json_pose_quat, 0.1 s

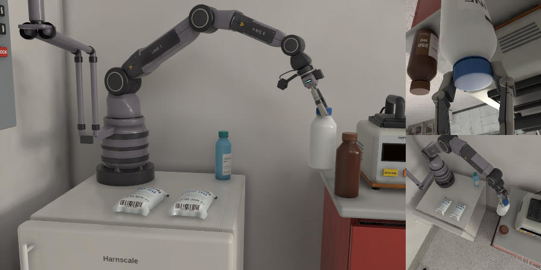R 644 -180 278, 45 -13 -88, 27 96 0, 41. Camera 484 -1396 406, -15 97 -17, 99 15 0
{"arm": {"position": [0.644, -0.180, 0.278], "rotation": [0.240, 0.134, 0.961, -0.033], "gripper": 0.041}}

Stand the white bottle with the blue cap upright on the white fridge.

{"arm": {"position": [0.596, -0.157, 0.273], "rotation": [0.236, 0.125, 0.963, -0.032], "gripper": 0.031}}
